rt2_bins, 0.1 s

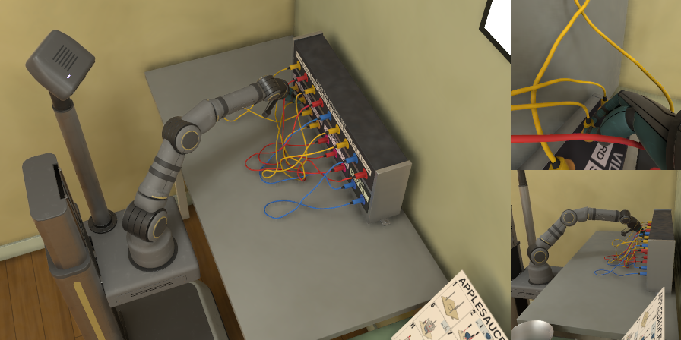R 641 292 63, 70 -16 -70, 5 98 -18, 2, tips 13 28 104, 13 48 105, 6 37 52. Base. Camera 9 -1135 1580, 20 61 -77, 94 -34 -2

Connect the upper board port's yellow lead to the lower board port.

0 128 128 128 128 128 128 255 127 117 135 125 138 135 128 128 128 128 128 128
